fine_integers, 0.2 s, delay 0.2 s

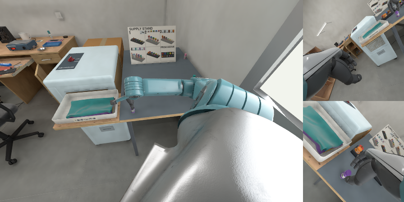R 419 -372 66, 0 0 -100, 74 -67 0, 36, tips 15 21 125, 21 72 125, 4 72 125. L 418 218 147, 20 -14 -97, -80 55 -25, 32, tips 15 -23 124, 21 -70 125, 4 -70 125. Base. Head -59 46. Camera 110 -69 523, 36 -60 -72, -86 -51 0
41881,-37187,6557,28720,12664,58,3605,1478,2113,12460,2126,7225,12545,353,7212,12475,41774,21815,14739,-13997,26613,-3339,3163,1547,-2327,12384,2121,-6991,12509,406,-6990,12507,0,0,0,-10301,8005

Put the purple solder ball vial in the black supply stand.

41768,-36968,3923,28738,12664,44,3614,1490,2168,12463,2129,7219,12547,358,7137,12472,41744,21814,14745,-13996,26612,-3341,3147,1522,-2252,12416,2067,-7062,12505,409,-7006,12479,1,-7,1,-10284,8006
